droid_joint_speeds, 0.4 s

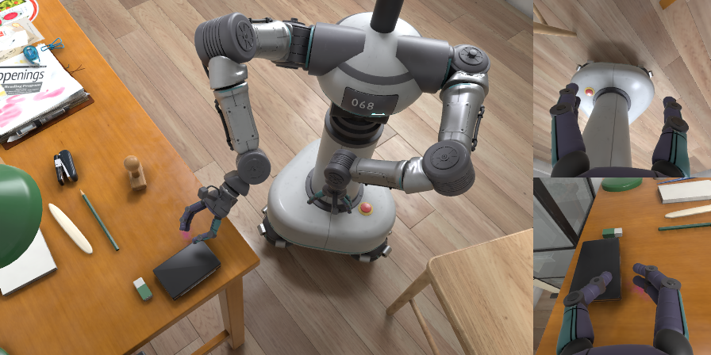R joints 137 26 18 107 54 58 40, 453 -299 760, 68 -55 -50, -65 -76 -4, 21, tips 0 -16 96, 8 17 97, -8 16 97. L joints 87 -1 60 104 79 62 18, 224 -31 542, 0 0 -100, 0 -100 0, 83, tips 0 50 96, 8 -49 97, -8 -49 97. Torso joints 65. Camera 797 -121 1577, -51 -6 -86, -18 98 3

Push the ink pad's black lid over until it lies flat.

[0.38, -0.08, 0.12, 0.49, 0.25, 0.25, 0.07, 0.73, 0.000, -0.002, 0.000, 0.000, 0.000, 0.000, 0.000, 0.000, 0.000, 0.00, 0.00, 0.00, 0.00, 0.00, 0.00, 0.00, 0.00, 0.000, 0.000, 0.000, 0.000, 0.000, 0.000, 0.000, 0.000, 0.000, 0.000]
